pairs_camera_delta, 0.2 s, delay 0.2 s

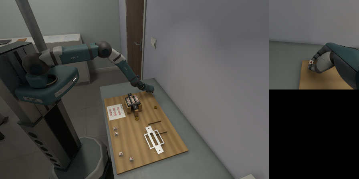R 133 17 1188, 7 38 92, 99 8 -11, 5, tips 15 31 125, 16 60 126, 6 43 72. Base. Camera 773, 1 -79 -61

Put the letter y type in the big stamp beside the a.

position x=-1 y=+1 z=+1 rotation rx=+10.3 ry=+7.1 rz=+2.8 grip=+3 thumb thumb_x=+0 thumb_y=-3 thumb_z=+0 index index_x=+0 index_y=+3 index_z=+0 middle middle_x=+0 middle_y=+0 middle_z=+0 | base forward=+0 left=+0 turn_left=+0.0
